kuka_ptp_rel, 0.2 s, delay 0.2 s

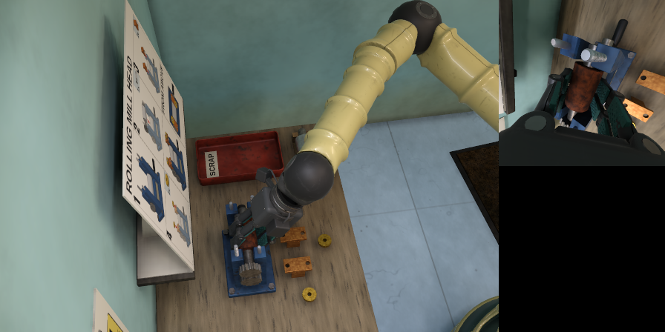R joints 141 74 50 113 -100 -77 -33, 715 -505 137, 47 -16 -87, -82 30 -50, 43. Torso joints 416. Camera 898 -49 1143, -22 -51 -84, -89 45 -4

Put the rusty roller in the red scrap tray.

PTP_REL {A1 0.44, A2 -0.21, A3 0.17, A4 -0.18, A5 0.44, A6 -0.41, A7 -0.17}
GRIP(31.6)
